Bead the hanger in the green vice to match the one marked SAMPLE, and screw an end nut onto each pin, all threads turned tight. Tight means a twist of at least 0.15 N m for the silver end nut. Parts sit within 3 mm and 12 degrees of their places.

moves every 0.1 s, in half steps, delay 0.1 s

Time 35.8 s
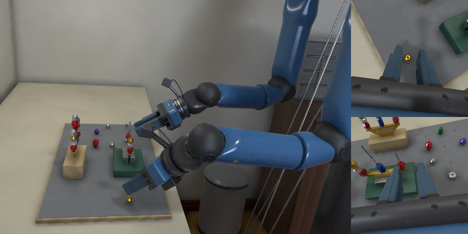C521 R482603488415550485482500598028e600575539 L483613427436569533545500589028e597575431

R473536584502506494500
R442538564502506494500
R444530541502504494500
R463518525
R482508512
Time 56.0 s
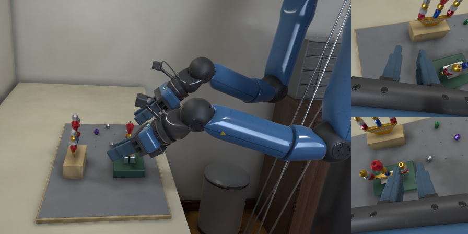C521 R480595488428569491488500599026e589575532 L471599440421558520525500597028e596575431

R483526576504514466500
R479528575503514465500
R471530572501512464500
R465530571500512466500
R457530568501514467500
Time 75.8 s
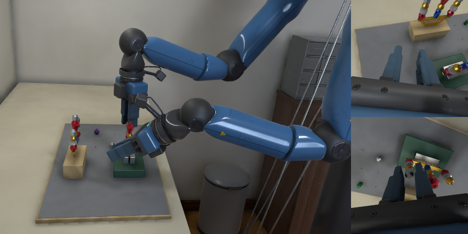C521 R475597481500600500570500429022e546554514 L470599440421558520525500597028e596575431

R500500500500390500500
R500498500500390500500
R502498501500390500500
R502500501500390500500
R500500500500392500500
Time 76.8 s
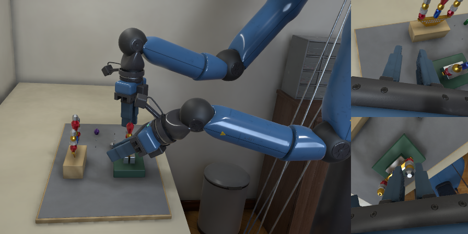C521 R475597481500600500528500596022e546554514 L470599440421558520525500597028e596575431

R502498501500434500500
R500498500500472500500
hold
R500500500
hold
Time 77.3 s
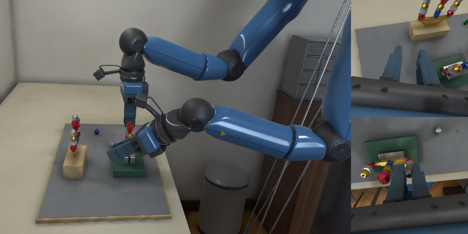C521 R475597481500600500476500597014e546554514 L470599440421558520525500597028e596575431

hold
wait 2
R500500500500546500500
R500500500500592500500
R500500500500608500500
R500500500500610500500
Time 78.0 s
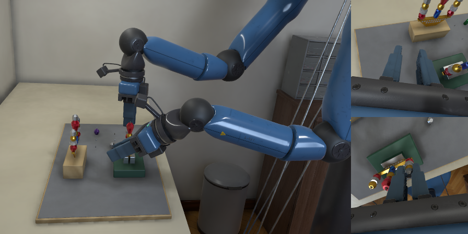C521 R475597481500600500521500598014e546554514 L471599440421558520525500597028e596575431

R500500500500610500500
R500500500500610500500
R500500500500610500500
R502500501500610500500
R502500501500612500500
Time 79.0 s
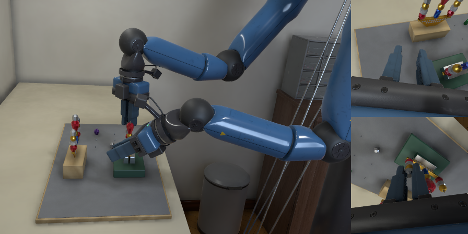C521 R475597481500600500575500433014e546554514 L470599440421558520525500597028e596575431

R502500501500610500500
R502500501500610500500
R503500500500610500500
R503500500500610500500
R503500500498610499500
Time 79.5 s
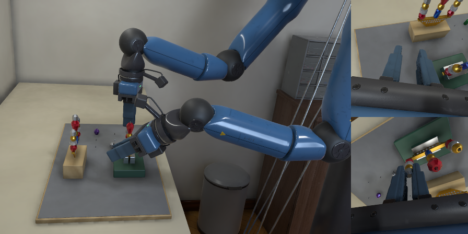C521 R475597481499600500480500402014e546554514 L470599440421558520525500597028e596575431

R503500500498610499500
R503498500500610500500
R503498500500610500500
R503498500500610500500
R501498498500610500500
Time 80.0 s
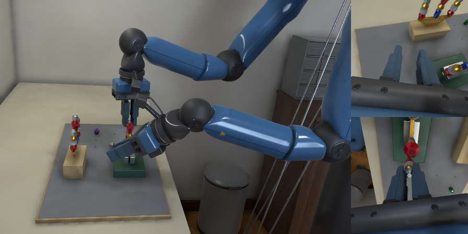C521 R475597481500600500405500468014e546555514 L470599440421558520525500597028e596575431

R501498498500610500500
R501498498500610500510
R501498498500610500508
R500498500500602500500
R500498500500562500500
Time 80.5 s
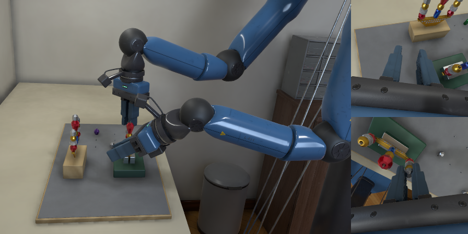C521 R475597481500600500424500566020e546554514 L470599440421558520525500597028e596575431

R500500500500522500500
hold
hold
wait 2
R502498501500458500500
R502498501500414500500
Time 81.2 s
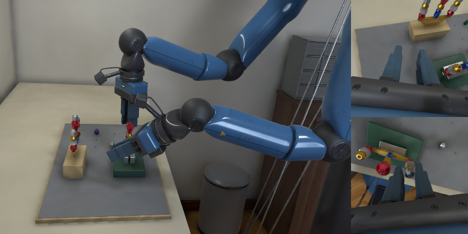C521 R475597481500600500438500578022e546554514 L470599440421558520525500597028e596575431

R500500500500398500500
R500500500500398500500
R500500500500398500500
R500500500500398500500
R500500500500398500500
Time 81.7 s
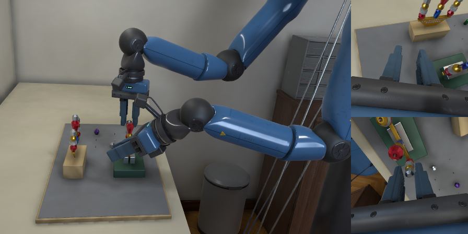C521 R475597481500600500400500500022e546554514 L470599440421558520525500597028e596575431

R500498500500400500500
R502498501500398500500
R502500501500398500500
R500500500500398500500
R500500500500398500500
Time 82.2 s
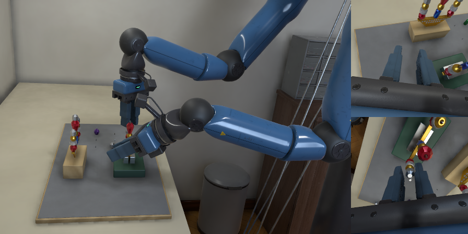C521 R475597481500600500443500418022e546555514 L470599440421558520525500597028e596575431

R501500498500398500500
R501500498501398498500
R500498500501398498500
R500498500500398500500
R500500500500400500500
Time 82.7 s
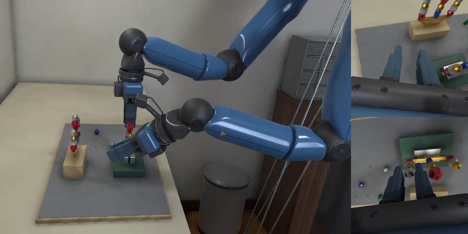C521 R475597481500600500536500407022e546554514 L470599440421558520525500597028e596575431

R500500500500398500500
R500498500500398500500
R502498501500398500500
R502500501500398500500
R500500500500406500478
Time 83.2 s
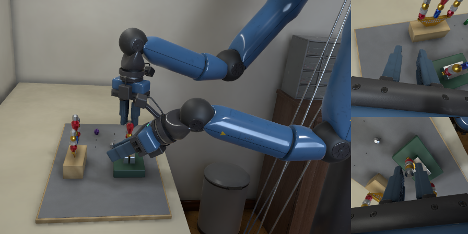C521 R475597481500600500597500476022e546554514 L470599440421558520525500597028e596575431

R500500500500438500500
R500500500500474500500
hold
hold
hold
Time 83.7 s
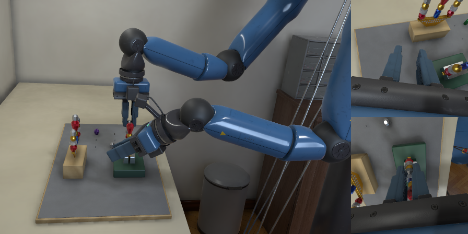C521 R475597481500600500597500524014e546554514 L470599440421558520525500597028e596575431

hold
R502498501500544500500
R502498501500588500500
R502498501500602500500
R502498501500604500500
R502498501500604500500
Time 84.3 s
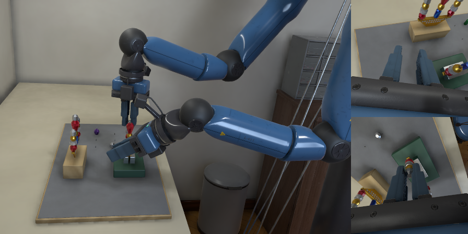C521 R475597481500600500596500473014e546555514 L470599440421558520525500597028e596575431

R502498501500604500500
R502498501500604500500
R502498501500604500500
R502498501500606500500
R502498501500606500500
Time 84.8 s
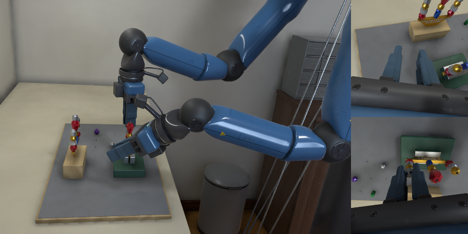C521 R475597481500600500530500405014e546554514 L470599440421558520525500597028e596575431

R502498501500604500500
R502498501500604500500
R500498500500604500500
R500498500500606500500
R500498500500606500500
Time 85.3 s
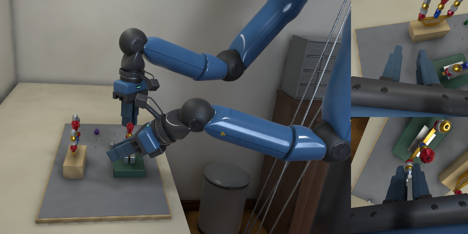C521 R475597481500600500437500423015e546554514 L470599440421558520525500597028e596575431

R502500501500606500500
R502500501500606500500
R502500501500606500500
R500500500500604500500
R500498500500598500500
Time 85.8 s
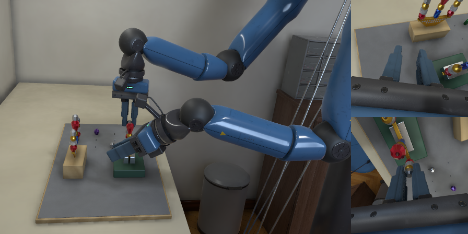C521 R475597481500600500401500511014e546554514 L470599440421558520525500597028e596575431

R500498500500562500500
hold
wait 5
R501498498
hold
hold
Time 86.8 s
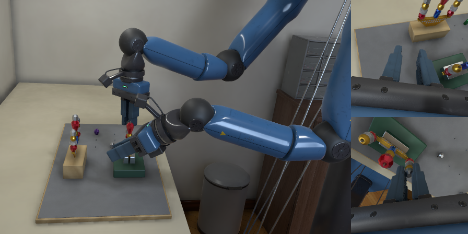C521 R475597481500600500416500555014e546554514 L470599440421558520525500597028e596575431

R501498498500500500510
R500498500500500500509
hold
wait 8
R503500500
hold
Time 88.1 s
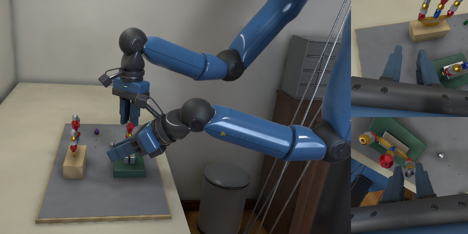C521 R475597481500600500416500555023e546554514 L470599440421558520525500597028e596575431

R500500500
hold
R500496500 L499500502500500500497
R500484500 L494500513499502494500
R501470506499500502503 L486500527498504489500
R500470532495500504500 L475502549495508482500
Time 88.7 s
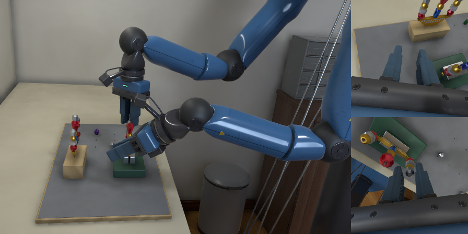C521 R475595481500600500416500555023e546554514 L470599441422559521526500597028e595575431

R501480562488500506500 L467506567491512474500
R500498583484500508500 L463506577489514470500
R499514595483500510500 L463504579489514468500
R500520600485500511500 L469504579489514468500
R501520599486500510500 L476504576488516469500
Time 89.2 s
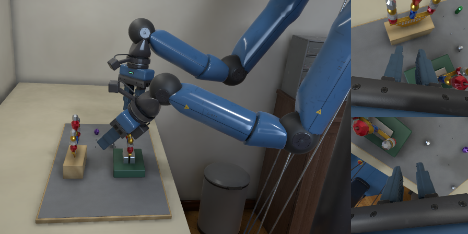C521 R475592498493599489416500555026e552561525 L461601458440577522536500593025e574572434

R502520597491500506500 L484504572486516471500
R503518600 L489502568486514471500
R503516603503502500500 L494502567486514471500
R504516606506500495500 L500502566485514470500
R504516608511500491500 L508502565484514471500
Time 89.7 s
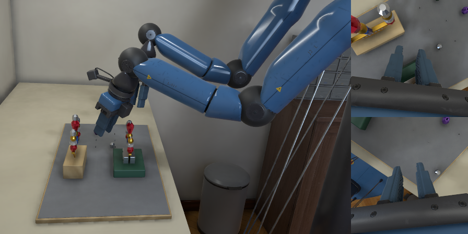C521 R476598526488598482417500555026e559566538 L457602478468593518548500587025e551561445

R504514608517500490500 L513502561482514473500
R507512605520500489500 L516502558482514473500
R508510596517500490500 L516500553483514476500
R505506572513500492500 L512498538487510481500
R504504547509500494500 L508498523491506489500
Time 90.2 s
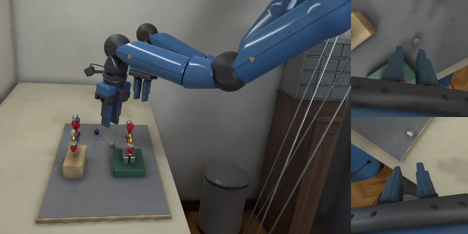C521 R477602555497600495416500555026e555564545 L460603495494600504560500580025e536545459

R502502521 L504498512
R501498506503500500500
L501500498
hold
hold
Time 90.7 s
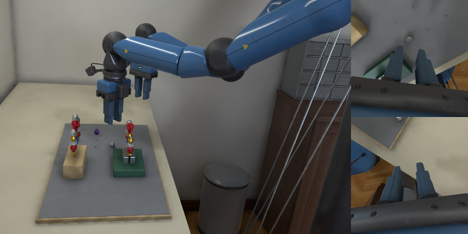C521 R478602561500600500416500555026e554563547 L461603498500600500562500579025e533539463

hold
R500504500 L500504500
R500518500e500518500 L501516498e498516499
R501534498e500534500 L501534498e498532499
R501544498e501542498 L500546500e497540500
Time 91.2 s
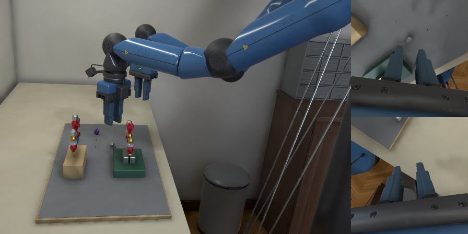C521 R478604561500600500416500555026e554564547 L461604498500600500562500579025e533540463

R500546500e501542498 L499546502e497538500
R500544500e500542500 L500542500e497538500
R500532500e497538500 L500530500e500540500
R500514500e497528500 L501514498500500500500e500530500
hold
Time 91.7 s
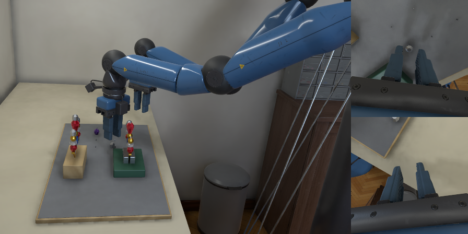C521 R478616561500600500416500555026e554576547 L461616498500600500562500579025e533551463

hold
L502500501
hold
hold
L501514498
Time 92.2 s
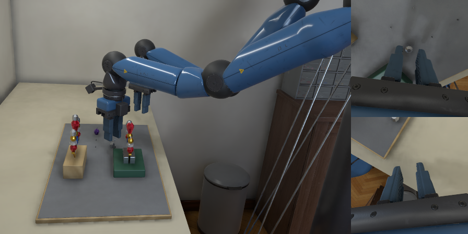C521 R478616561500600500416500555026e554577547 L461617498500600500562500579025e533553463

L501528498
L501532498
L501528498
L500518500
hold
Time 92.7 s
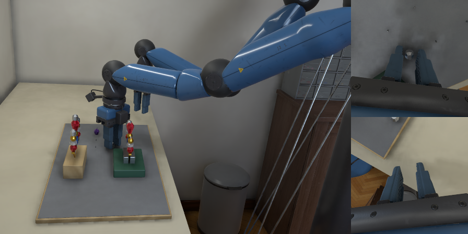C521 R478616561500600500416500555026e554577547 L461624498500600500562500579025e532552463

hold
L501498498500500500475
L501500498
L500502500
hold
hold
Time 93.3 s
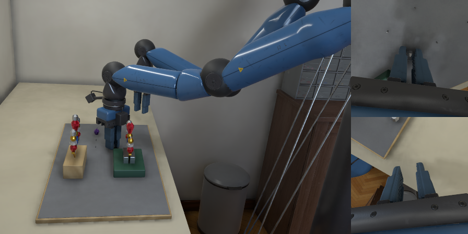C521 R478616561500600500416500555026e554577547 L461624498500600500562500579014e532552463

hold
R500496500 L500496500
R500486500e500488500 L500486500e500488500
R502472501e500470500 L500472500e500470500
R502458501e500460500 L500458500e500460500
R503448500e497458500 L503448500e501462498
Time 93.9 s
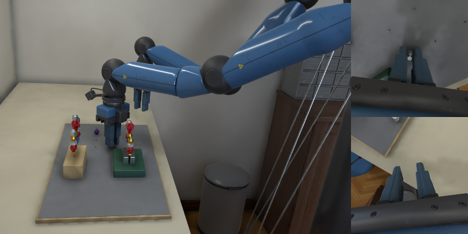C521 R478613561500600500416500555026e554574547 L461621498500600500562500579014e532549463

R501450498e497458500 L503450500e501462498
R500458500e498458499 L500458500e500460500
R500460500e500460500 L500460500e500460500
R500460500e500460500 L500460500e500460500
R500460500e500460500 L500460500e500460500
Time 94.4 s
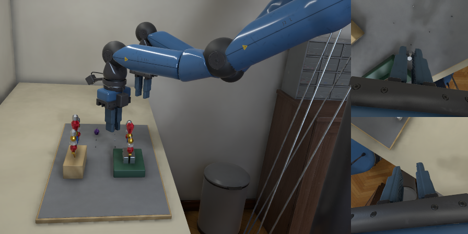C521 R478600561500600500416500555026e554563547 L461608498500600500562500579014e532538463

R500460500e500460500 L501460498e500460500
R500460500e500460500 L501460498e500460500
R500466500e501460498 L500466500e500458500
R500478500e503466500 L500478500e497460500
hold
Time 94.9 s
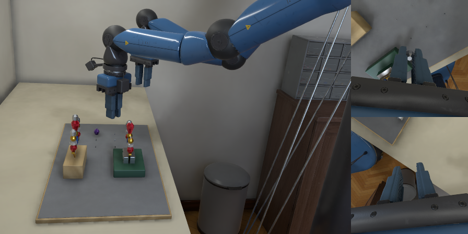C521 R478589561500600500416500555026e554551547 L461598498500600500562500579014e532527463

hold
hold
hold
hold
R501550498500456500500 L505486493
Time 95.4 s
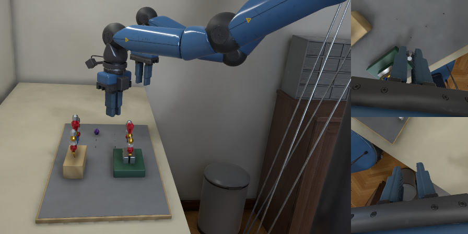C521 R478589561500600500416500555026e554549547 L461597498500600500562500579014e532524463

R501596498500410500500 L510470483500498500500
R503574500500394500500 L521454463500494500500
R502524501500394500500 L531442446501490498500
R501500498500394500500 L542454427501488498500
R501498498499392502500 L548474414498486499500
